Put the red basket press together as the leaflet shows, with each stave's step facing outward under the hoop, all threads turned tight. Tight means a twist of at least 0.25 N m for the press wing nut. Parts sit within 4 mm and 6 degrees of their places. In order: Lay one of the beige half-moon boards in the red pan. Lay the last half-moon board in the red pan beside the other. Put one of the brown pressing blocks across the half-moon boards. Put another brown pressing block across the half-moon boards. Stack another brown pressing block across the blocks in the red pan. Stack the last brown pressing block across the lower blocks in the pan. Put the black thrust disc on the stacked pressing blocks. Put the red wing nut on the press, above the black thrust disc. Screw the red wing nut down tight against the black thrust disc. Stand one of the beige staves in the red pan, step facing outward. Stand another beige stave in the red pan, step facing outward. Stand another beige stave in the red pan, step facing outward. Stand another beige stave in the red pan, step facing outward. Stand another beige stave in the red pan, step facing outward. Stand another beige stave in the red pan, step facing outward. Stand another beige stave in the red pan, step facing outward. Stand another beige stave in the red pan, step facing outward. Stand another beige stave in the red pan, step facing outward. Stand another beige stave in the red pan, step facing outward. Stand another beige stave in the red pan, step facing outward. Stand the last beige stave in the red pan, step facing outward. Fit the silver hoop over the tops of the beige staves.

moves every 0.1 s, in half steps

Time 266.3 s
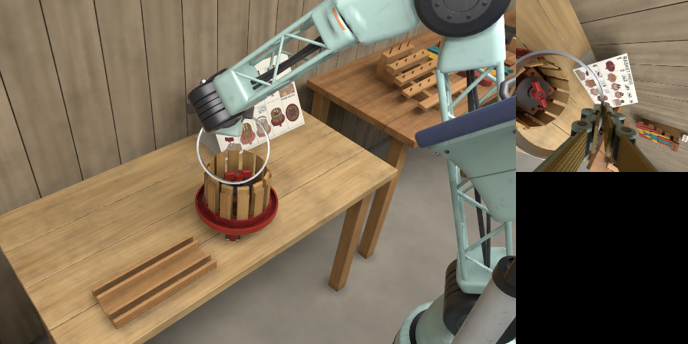C540 R498674514511557581509418556006e574551414

R505520503
R500508500
hold
hold
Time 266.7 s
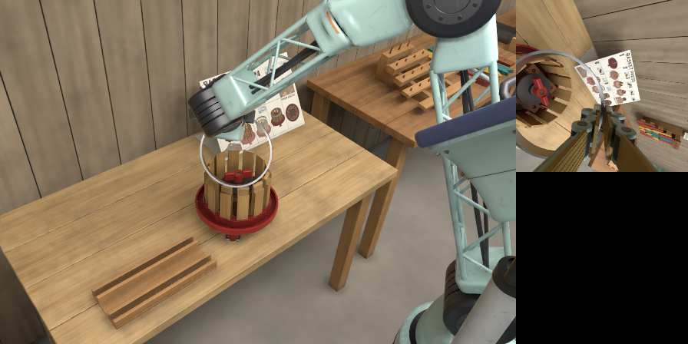C540 R499677515513557581509418556006e572552414

R500512500492498502500
R501528503486498503500
R502538515482500503500
R504540528479500504500
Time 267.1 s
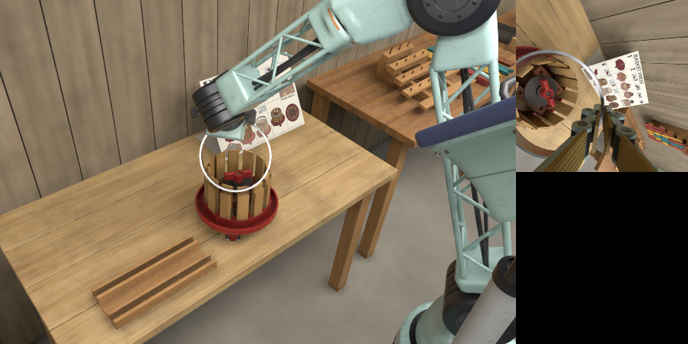C540 R499682516512563577510422562006e572552417

R506542541472500504500
R511542548468500507500
R509546555461498507500
R510548557457498509500
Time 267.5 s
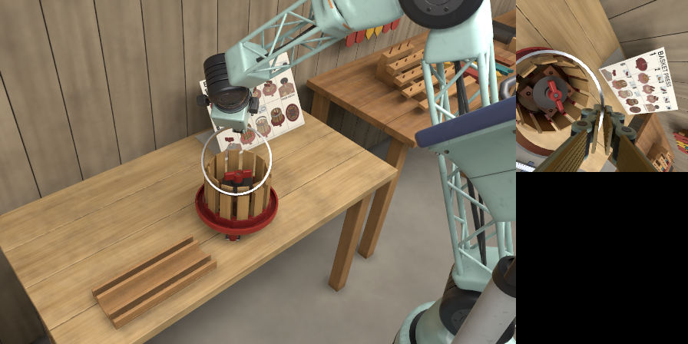C540 R501691525510580560512439579006e573553426

R510552557457500509500
R510554553459500510500
R507556546462500510500
R506554536465500507500
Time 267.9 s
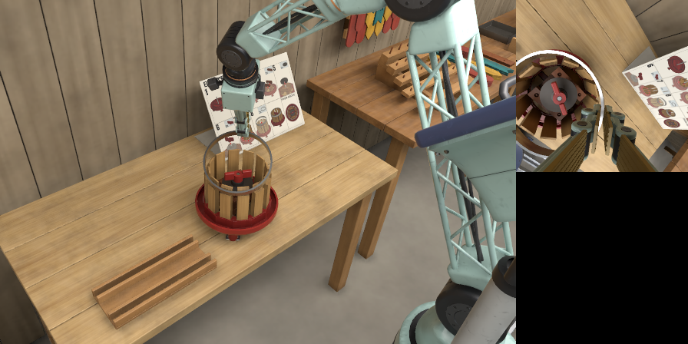C540 R502701535506593535514465592006e572559443

R504548528471500506500
R504542521476500505500
R504538516478500506500
R502538513478500506500
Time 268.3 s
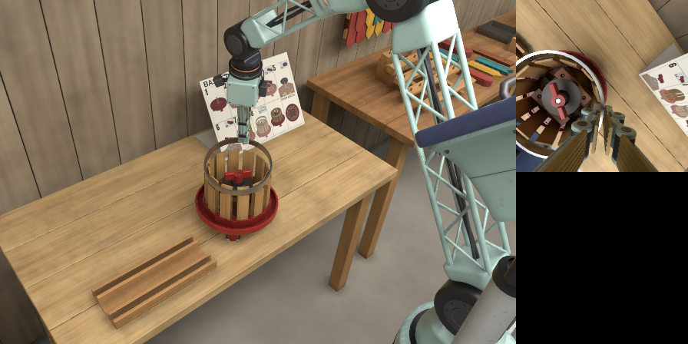C540 R503712541502599512515488598006e569565457

R503536511479500504500
R501530510484500504500
R501522505489500503514
R501510503
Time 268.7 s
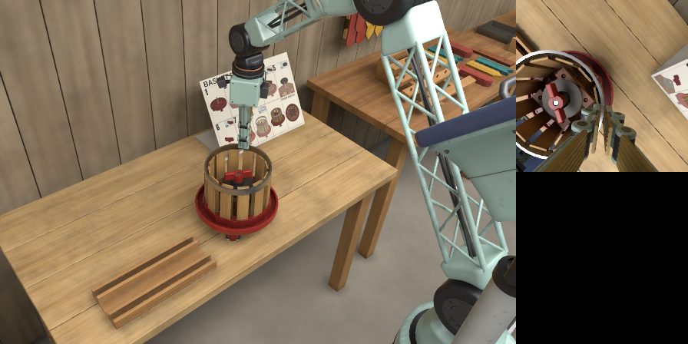C540 R503719543499600500515500599006e568571466

R501502498499500502500
hold
hold
hold
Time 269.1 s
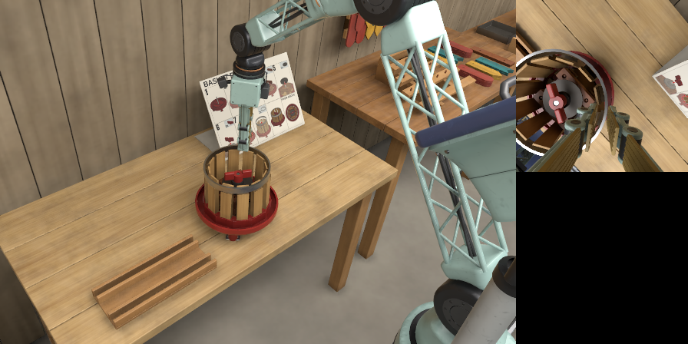C540 R503719543499600499515501599020e568571467

R502494501500500500525
R502480501
R500468500
R500466500
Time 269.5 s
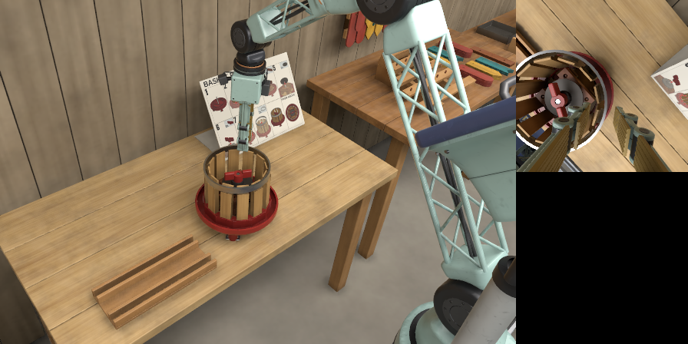C540 R503715543498600499515501599045e569570465

R500476500
R500488500
hold
hold
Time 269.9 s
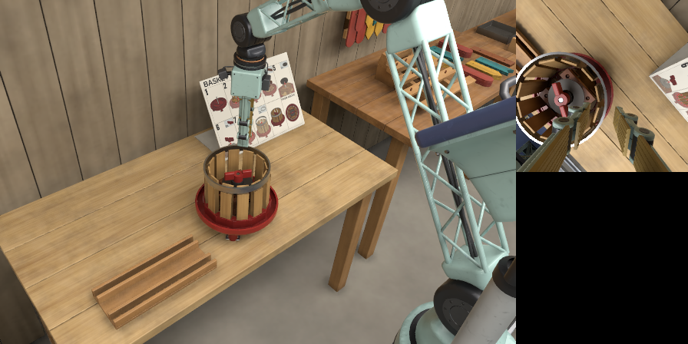C540 R503712543499600499515501599045e570569464

hold
hold
hold
R492502490500500500540
R484504479500500500540
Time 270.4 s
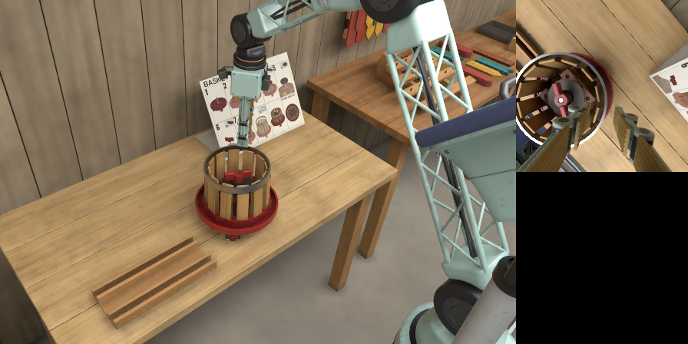C540 R503712542499600499515501599045e570569464

R480504472501500498540
R478504471501500498540
R475504469500500500540
R476506467498500499540
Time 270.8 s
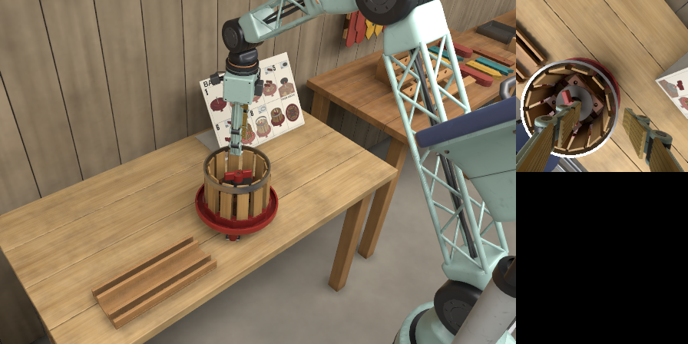C540 R498713536499600500515500599086e567568461

R477504468498500499540
R476506467500500500540
R477504468500500500540
R477504468500500500540
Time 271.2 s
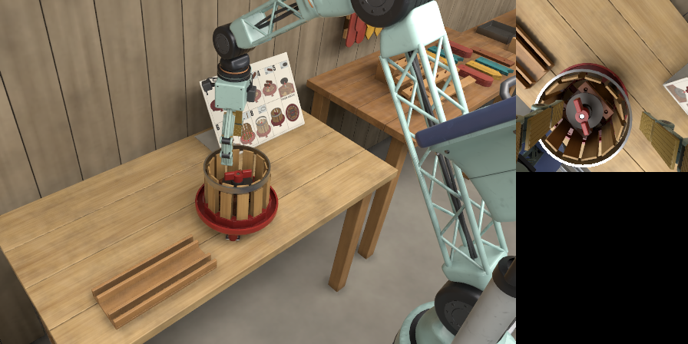C540 R493714530500600500515500599144e564568458

R476506470500500500532
R476506470
R480512474
R486520480
